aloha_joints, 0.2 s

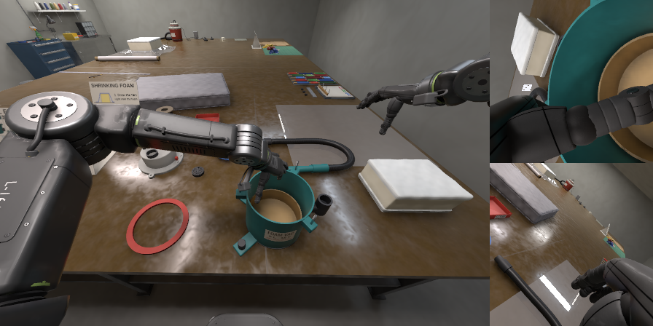R joints 139 75 -120 105 89 -54 21, 546 -347 353, 25 6 -97, 95 20 26, 81, tips 13 -10 103, 18 89 104, 3 90 105, -11 90 102, -24 88 86. L joints 106 19 -104 109 71 -51 3, 483 -64 190, 47 19 -86, -7 98 18, 66, tips 97 -3 53, 18 -87 105, 3 -77 105, -13 -109 93, -19 -28 53. Torso joints 752. Base. Head 0 43. Camera 137 -2 568, 73 0 -68, 0 -100 0
[1.846, 0.327, -1.815, 1.906, 1.239, -0.897, 0.057, 0.82, 0.097, -0.003, 0.053, 0.018, -0.087, 0.105, 0.003, -0.077, 0.105, -0.013, -0.109, 0.093, -0.019, -0.028, 0.053, 2.422, 1.302, -2.089, 1.835, 1.562, -0.947, 0.364, 1.00, 0.013, -0.010, 0.103, 0.018, 0.089, 0.104, 0.003, 0.090, 0.105, -0.011, 0.090, 0.102, -0.024, 0.088, 0.086, 0.752, 0.000, 0.000, 0.000, 0.001, 0.751]

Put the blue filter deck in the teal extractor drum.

[1.846, 0.327, -1.815, 1.907, 1.239, -0.897, 0.057, 0.95, 0.073, 0.008, 0.082, 0.019, -0.088, 0.105, 0.004, -0.081, 0.105, -0.012, -0.087, 0.099, -0.018, -0.028, 0.053, 2.422, 1.302, -2.089, 1.836, 1.562, -0.947, 0.364, 1.00, 0.013, -0.010, 0.103, 0.018, 0.089, 0.104, 0.003, 0.089, 0.105, -0.011, 0.090, 0.102, -0.024, 0.088, 0.086, 0.752, 0.000, 0.000, 0.000, 0.001, 0.751]
